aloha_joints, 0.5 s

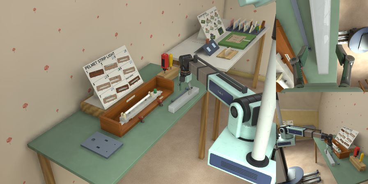R joints 36 87 100 102 0 -87 58, 585 -386 84, 0 1 -100, -100 7 0, 68. Torso joints 661. Base. Camera -223 1178 1107, 53 -68 -50, -81 -59 -5
[0.627, 1.511, 0.100, 0.102, 0.004, -1.514, 1.018, 0.71, 0.661, 0.000, 0.000, 0.000]

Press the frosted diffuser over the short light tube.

[0.621, 1.431, 0.102, 0.103, -0.004, -1.433, 1.024, 0.71, 0.661, 0.000, 0.000, 0.000]
